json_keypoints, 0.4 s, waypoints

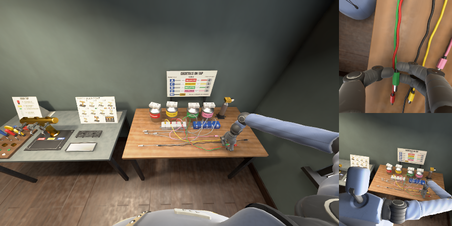R 630 -560 31, 0 0 -100, 99 12 0, 6, tips 0 -14 158, 15 10 160, -15 18 160. Base. Camera 139 -16 970, 72 -5 -70, -8 -100 -1
{"arm": {"points": [630.0, -559.7, 151.2, 616.9, -561.5, 31.2, 642.9, -558.5, 31.2], "thumb": [0.0, -14.5, 157.8], "index": [15.2, 10.2, 160.0], "middle": [-15.2, 18.0, 160.0]}, "base": [0.0, 0.0, 0.000]}

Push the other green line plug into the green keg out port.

{"arm": {"points": [603.6, -558.7, 129.7, 593.3, -558.3, 9.7, 613.3, -559.3, 9.7], "thumb": [0.0, -2.5, 150.8], "index": [15.2, 0.2, 154.0], "middle": [-15.2, 7.0, 155.0]}}
